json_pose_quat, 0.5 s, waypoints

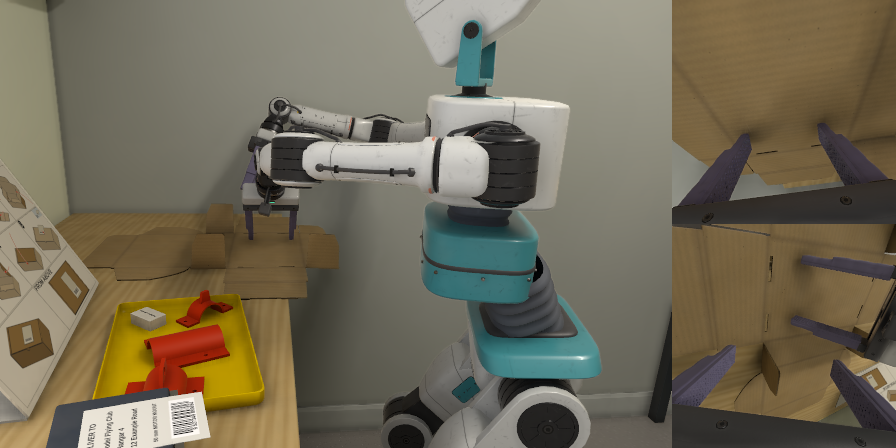R 582 -311 903, 19 55 -81, -21 83 51, 128. L 505 -254 819, 15 -57 -81, 97 25 0, 90. Base. Camera 181 967 1201, 12 -96 -27, -99 -14 3
{"right": {"position": [0.582, -0.311, 0.903], "rotation": [0.122, -0.073, 0.949, 0.280], "gripper": 0.128}, "left": {"position": [0.505, -0.254, 0.819], "rotation": [0.245, 0.582, 0.752, -0.189], "gripper": 0.090}, "base": [0.000, 0.000, 0.000]}

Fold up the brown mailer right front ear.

{"right": {"position": [0.477, -0.364, 0.872], "rotation": [0.092, -0.101, 0.966, 0.220]}, "left": {"position": [0.505, -0.253, 0.803], "rotation": [0.240, 0.581, 0.756, -0.182]}}
